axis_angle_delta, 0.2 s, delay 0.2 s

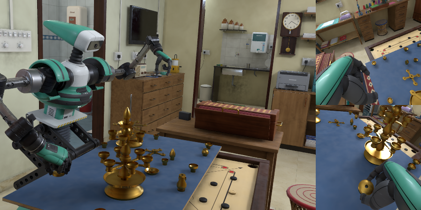R 403 -537 121, -20 30 -93, 83 56 0, 19, tips 15 25 124, 15 73 125, 7 45 63, -10 42 56, -22 42 51. L 462 301 412, 0 -36 -93, -100 0 -1, 29, tips 14 -16 125, 15 -77 125, 7 -43 74, -10 -41 66, -22 -39 59. Base. Camera 1075 -1380 581, -34 92 -20, 93 36 6

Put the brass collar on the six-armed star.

right position: -2.0 7.7 7.0; rotation: 0.17 0.07 0.98 2.5; gripper: 0.4; thumb: 0.2 2.3 -0.7; index: 0.3 -2.2 -0.6; middle: 0.0 0.0 0.0; ring: -0.1 0.2 -0.1; little: 0.0 0.0 0.0
left position: 0.0 0.0 0.0; gripper: 2.9; thumb: 0.0 -0.1 0.0; index: 0.0 0.1 0.0; middle: 0.0 0.0 0.0; ring: 0.0 -0.1 -0.1; little: 0.0 -0.1 0.0
base: 0.0 0.0 0.0
